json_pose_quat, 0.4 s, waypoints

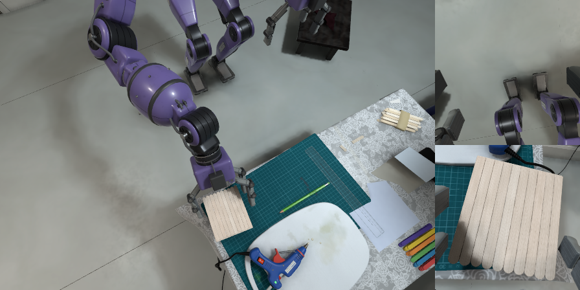R 817 -339 58, 67 -9 -74, -13 -99 0, 128. L 486 47 190, 0 0 -100, 0 -100 0, 128. Camera 835 -365 638, -30 15 -94, 47 88 -1
{"right": {"position": [0.817, -0.339, 0.058], "rotation": [0.023, 0.930, -0.062, 0.362], "gripper": 0.128}, "left": {"position": [0.486, 0.047, 0.190], "rotation": [0.000, 1.000, 0.000, 0.000], "gripper": 0.128}}

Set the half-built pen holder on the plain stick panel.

{"right": {"position": [0.782, -0.335, 0.125]}}
